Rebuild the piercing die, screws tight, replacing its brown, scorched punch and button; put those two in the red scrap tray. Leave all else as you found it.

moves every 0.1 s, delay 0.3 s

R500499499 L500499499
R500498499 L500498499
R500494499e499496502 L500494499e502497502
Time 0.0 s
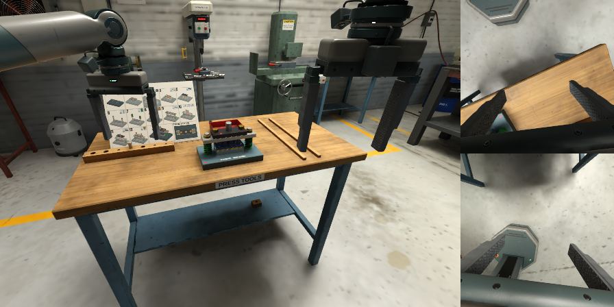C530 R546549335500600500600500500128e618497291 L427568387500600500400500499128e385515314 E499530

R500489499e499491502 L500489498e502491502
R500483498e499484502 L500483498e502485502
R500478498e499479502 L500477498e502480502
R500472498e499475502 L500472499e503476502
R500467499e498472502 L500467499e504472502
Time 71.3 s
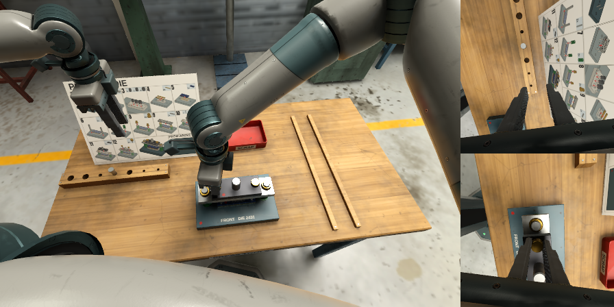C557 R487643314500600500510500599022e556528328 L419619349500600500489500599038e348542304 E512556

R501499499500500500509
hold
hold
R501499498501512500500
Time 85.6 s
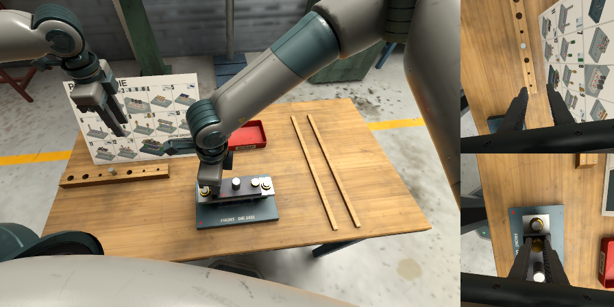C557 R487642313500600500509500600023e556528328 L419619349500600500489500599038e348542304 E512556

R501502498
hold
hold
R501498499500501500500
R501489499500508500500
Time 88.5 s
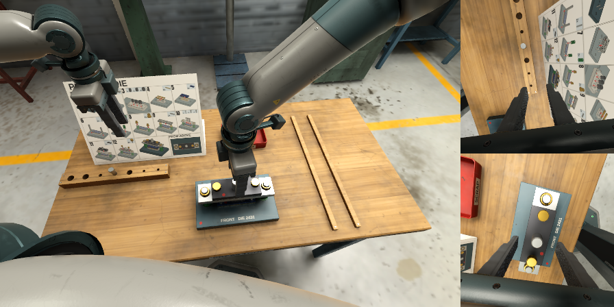C557 R501634315500600500516500401076e566513323 L419619349500600500489500599038e348542304 E512556

hold
R501507499
R501516499500500500500e495512505
R501528499e491521508
R501535499500501500500e490526510
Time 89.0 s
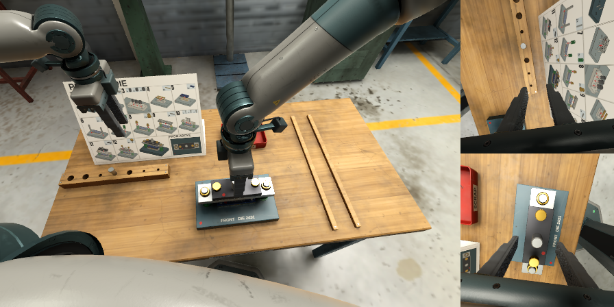C557 R501634315500600500511500401076e566512322 L419619349500600500489500599038e348542304 E512556

R500532498e493526510
R501525498e493520507
R501514498
hold
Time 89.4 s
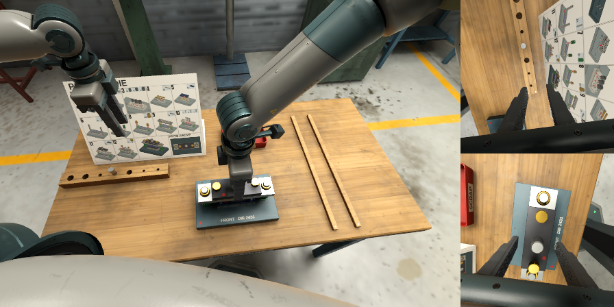C557 R501641315500600500510500401076e564517325 L419619349500600500489500599038e348542304 E512556

hold
R500499499500500501460
R500499499500500501460
R501499499500500500460
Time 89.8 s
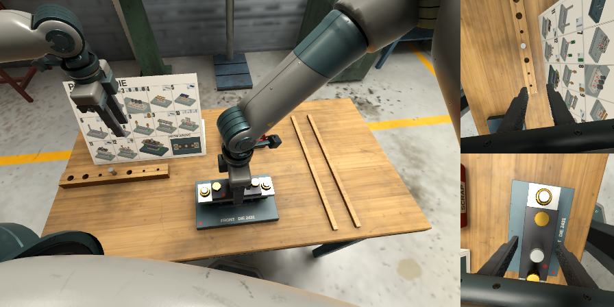C557 R501647315500600500510500400076e562522326 L419619349500600500489500599038e348542304 E512556

R501499499500500500490
R501498499500500500490
R501491499500500500490
R501483499
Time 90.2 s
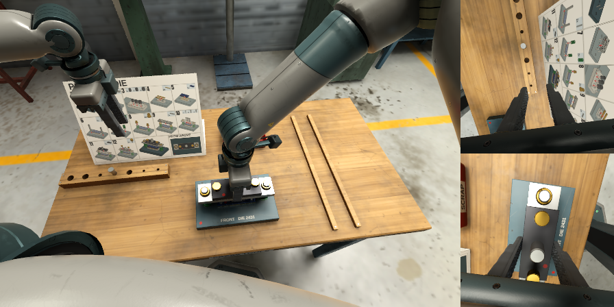C557 R501647315500600500510500401058e562522326 L419619349500600500489500599038e348542304 E512556

R501473499
R500468498 L501498498
R501474498
R500479497
hold
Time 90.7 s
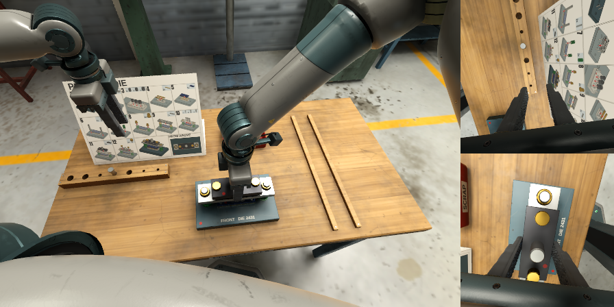C557 R501644315500600500510500401058e563520325 L419619349500600500489500599038e348542303 E512556

hold
hold
hold
R505491498 L512501493
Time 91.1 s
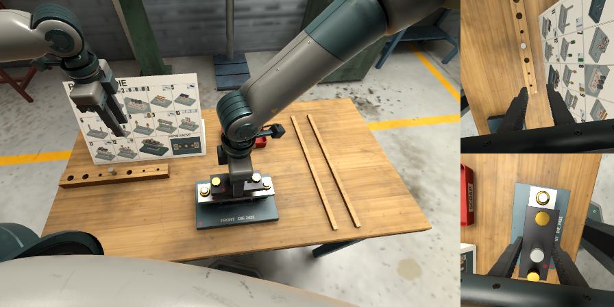C557 R501638315500600500510500401058e565515324 L419619349500600500489500599038e348542304 E512556

R512487497e511491495 L524503488
R528488496e525490493 L542506481
R545492494e539490490 L556508476
R560496492e552493487 L565510473
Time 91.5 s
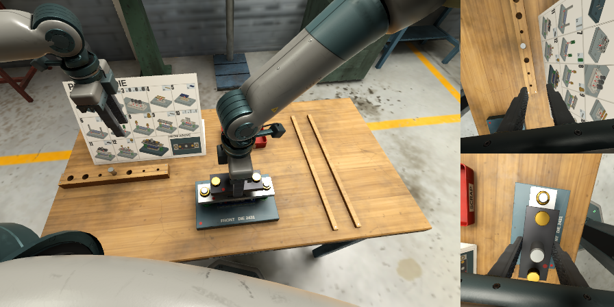C557 R501638315500600500510500401058e565515323 L419619349500600500489500599038e348542304 E512556

R569498491 L568511472
R571498490e577513481 L568511471
R571499490e590530476 L567511470
R570503489e597544470 L566512470
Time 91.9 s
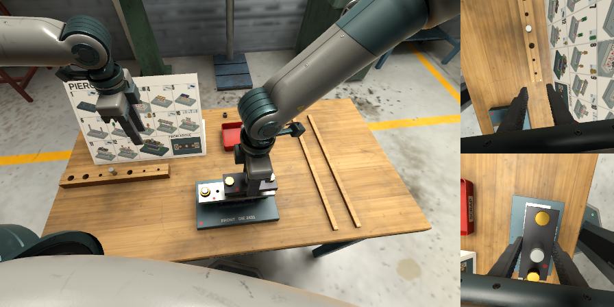C557 R513636314500600500510500401058e576512321 L435622343499600500489500599038e357540315 E512556

R571507490e595549461 L567512470
R570513490e592552453 L567512470
R568518490e585553446 L567511470
R566524490e575555442 L567511470
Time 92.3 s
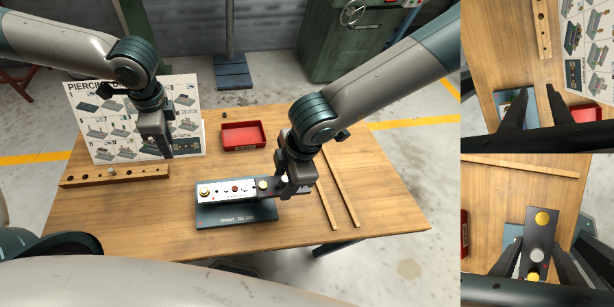C557 R535637311500600500511500401058e603519313 L456626334499600500489500599038e375538332 E512556

R564528490e565548440 L566511470
R562530491e556545438 L563511472
R561531491 L557511474
R556532492e538535444 L542514480
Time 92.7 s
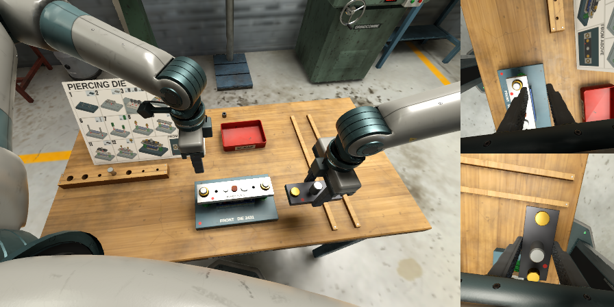C557 R557643308500600500510500401058e631536297 L477630324499600500489500599038e400539347 E512556

R550533493 L526517487
R535534495 L511514493
R520533497 L503508497
R507528498
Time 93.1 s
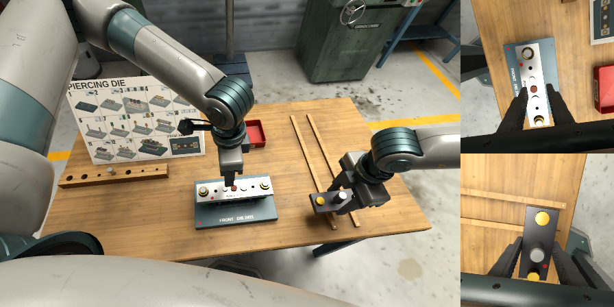C557 R576654306500600500510500401058e647550277 L496633316499600500489500599038e424542354 E512556

R501521499 L498500499500500499500
R499510499
R499502499
hold
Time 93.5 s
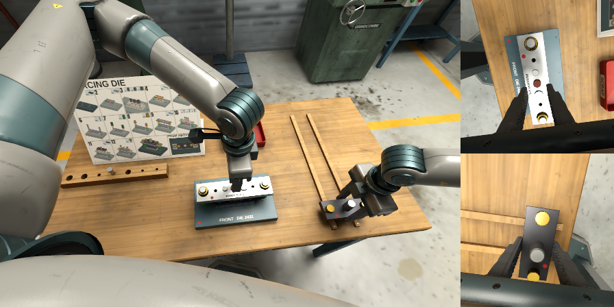C557 R586667305500600500510500401058e651558270 L500637315499600500489500599038e429546355 E512556

L499499499
hold
hold
hold
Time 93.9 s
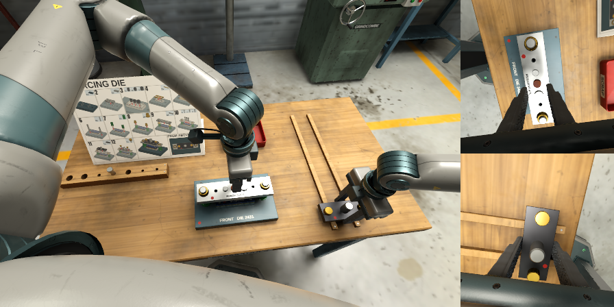C557 R586670305500600500510500401058e651560270 L500637315500600500489500599038e429546354 E512556

hold
L497499499
L496499499
hold
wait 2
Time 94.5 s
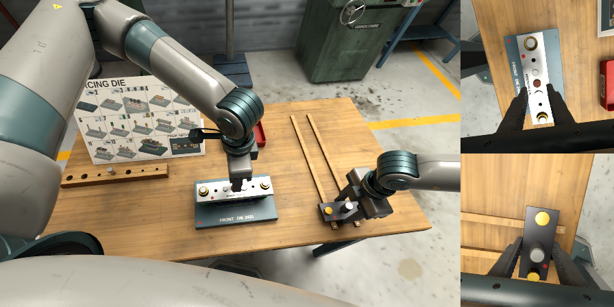C557 R586670305500600500510500401058e651560270 L500637315500600500489500599038e429546355 E512556

R499497499500499500518 L498511498500500500496e501505501
R499500499 L497522498e502514501
L497528498
L498527499
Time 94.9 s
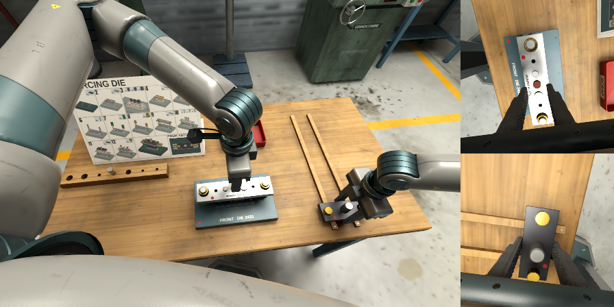C557 R586670305500600500510500401059e651560270 L499637315500600500489500599038e428546354 E512556

R499501499 L499517499
L499509499
hold
L499500499501500500466
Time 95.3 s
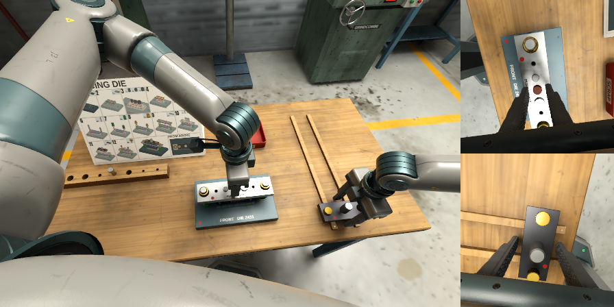C557 R587671305500600500511500401076e651561271 L499646315500600500489500599034e429552355 E512556

hold
hold
hold
R499497499 L499498499
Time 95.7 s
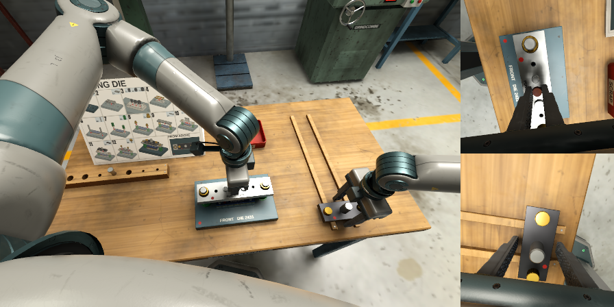C557 R587671305500600500511500401076e651561271 L499648315500600500489500599018e429554355 E512556

R498490499 L499491499
R498480499 L499482499
R498464500 L499474499
R497451502 L499470499
R492444507 L499469499
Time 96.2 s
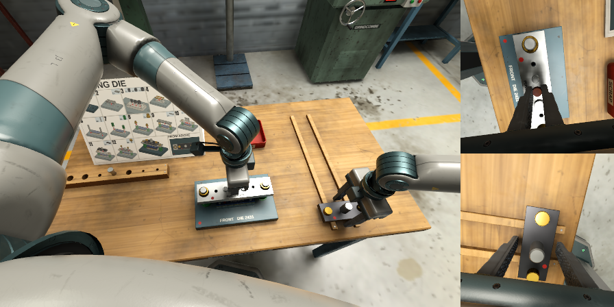C557 R587671305500600500511500401076e651560270 L499647315500600500489500599018e430553355 E512556

R488444512 L498470499
R486453514 L498478499
R488464512
R492478507
